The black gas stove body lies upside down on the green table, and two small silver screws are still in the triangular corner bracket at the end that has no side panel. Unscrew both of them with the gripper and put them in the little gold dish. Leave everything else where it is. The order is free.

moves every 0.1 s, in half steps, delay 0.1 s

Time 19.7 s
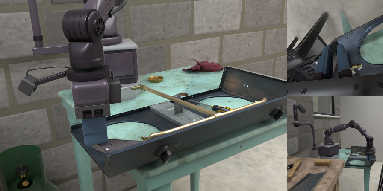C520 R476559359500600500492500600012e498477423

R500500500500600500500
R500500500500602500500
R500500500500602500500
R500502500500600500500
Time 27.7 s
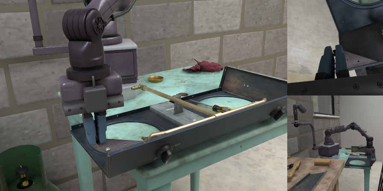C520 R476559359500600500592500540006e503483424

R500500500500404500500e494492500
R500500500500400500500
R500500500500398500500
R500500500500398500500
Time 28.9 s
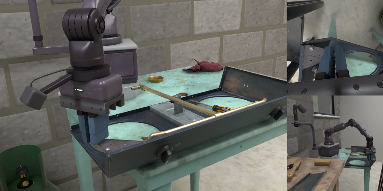C520 R476559359500600500410500543006e494473422

R500500500500398500500
R500500500500398500500
R500500500500398500500
R500500500500400500500
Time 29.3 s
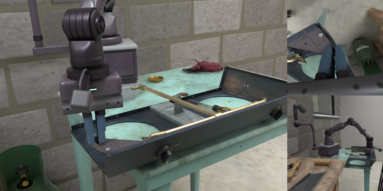C520 R476559359500600500406500467006e490471422

R500500500500400500500e483494499
R500500500500398500500
R500500500501398502500
R500500500500398500500
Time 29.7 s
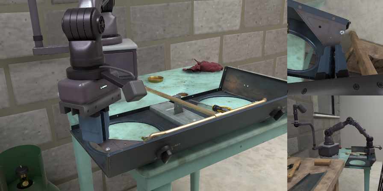C520 R476559359500600500456500410006e485469421

R500500500500398500500
R500500500500398500500
R500500500500402500500
R500500500500412500500e483498499
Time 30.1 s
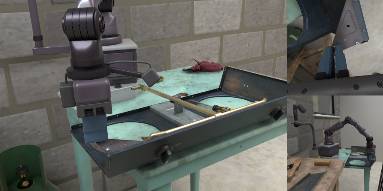C520 R476559359500600500532500405006e479467421

R500500500500424500500e489498499
R500500500500446500500
R500500500500466500500
R500500500500484500500
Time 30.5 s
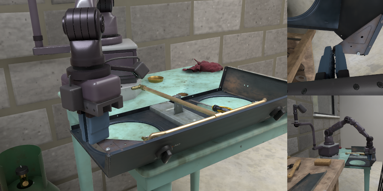C520 R476559359500600500576500435006e476466421

hold
hold
R500500500500512500506
R500500500500526500500
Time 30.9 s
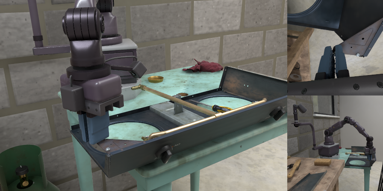C520 R476559359500600500576500435006e476466420

R500500500500546500500
R500500500500566500500
R500500500500584500500
R500500500500596500500
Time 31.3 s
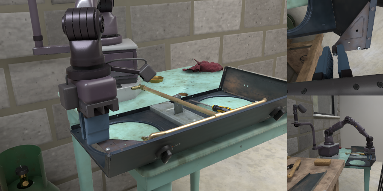C520 R476558359500600500544500410012e478466421

R500502500500600500500
R500502500500602500500e530508502
R500500500500602500500e530510504
R500498500500602500500e526508503
